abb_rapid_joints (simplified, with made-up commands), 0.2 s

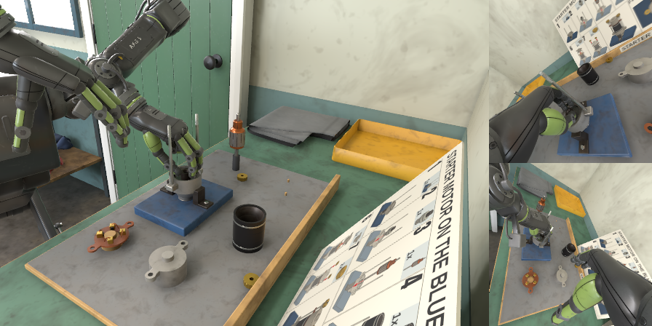R joints 107 7 -60 60 97 -89 -9, 504 56 242, -1 0 -100, 35 94 0, 96, tips 15 -12 123, 21 106 124, 4 106 125, -13 107 122, -28 104 102. L joints -30 138 44 131 74 -83 112, 436 257 94, 16 14 -98, -81 -55 -21, 14, tips 19 -55 119, 23 -84 125, 3 -83 126, -10 -40 66, -21 -38 60. Torso joints 256. Base. Camera 949 -76 427, -62 64 -46, 70 71 5
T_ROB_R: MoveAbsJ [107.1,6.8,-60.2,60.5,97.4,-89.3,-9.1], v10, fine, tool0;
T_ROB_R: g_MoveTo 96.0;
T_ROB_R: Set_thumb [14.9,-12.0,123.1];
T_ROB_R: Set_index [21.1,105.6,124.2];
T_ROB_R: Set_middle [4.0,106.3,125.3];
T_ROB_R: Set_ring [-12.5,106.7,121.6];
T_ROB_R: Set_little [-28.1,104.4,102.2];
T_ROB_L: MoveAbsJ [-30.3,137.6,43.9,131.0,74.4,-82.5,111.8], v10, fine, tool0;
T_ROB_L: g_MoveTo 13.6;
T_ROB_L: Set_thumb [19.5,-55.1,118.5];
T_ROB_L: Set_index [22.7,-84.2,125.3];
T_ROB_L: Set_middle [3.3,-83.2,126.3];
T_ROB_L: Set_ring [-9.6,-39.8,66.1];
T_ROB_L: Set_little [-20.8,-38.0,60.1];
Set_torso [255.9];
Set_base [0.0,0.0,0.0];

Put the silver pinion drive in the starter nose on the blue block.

T_ROB_L: MoveAbsJ [-28.0,137.1,45.2,129.2,77.1,-83.4,108.2], v150, fine, tool0;
T_ROB_L: g_MoveTo 8.7;
T_ROB_L: Set_thumb [15.0,-58.7,117.4];
T_ROB_L: Set_index [22.9,-84.8,125.3];
T_ROB_L: Set_middle [3.3,-83.4,126.3];
T_ROB_L: Set_ring [-9.9,-39.9,66.6];
T_ROB_L: Set_little [-20.5,-37.9,60.2];
Set_base [0.1,0.0,0.0];
